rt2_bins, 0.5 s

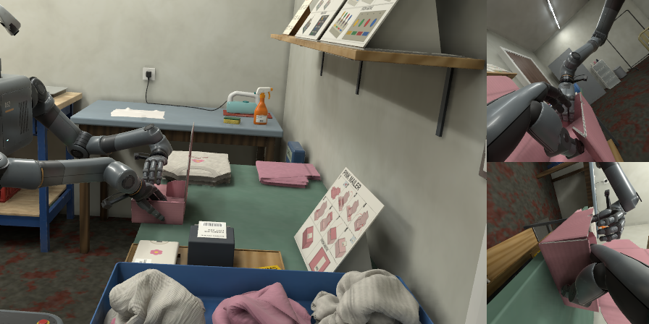R 621 -121 26, 63 9 -77, -11 99 3, 4, tips 14 38 122, 24 58 124, 6 58 124, -14 58 120. L 556 43 70, 5 -62 -79, -4 78 -62, 64, tips 17 -7 124, 27 -87 125, 6 -87 125, -16 -87 121. Base. Camera 848 -1641 626, 1 97 -26, 100 1 8

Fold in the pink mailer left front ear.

0 128 128 132 128 128 127 239 123 107 137 129 140 133 128 135 130 128 131 129 137 149 145 140 142 163 117 128 124 128 127 134 128 128 134 128 128 134 128 128 128 128
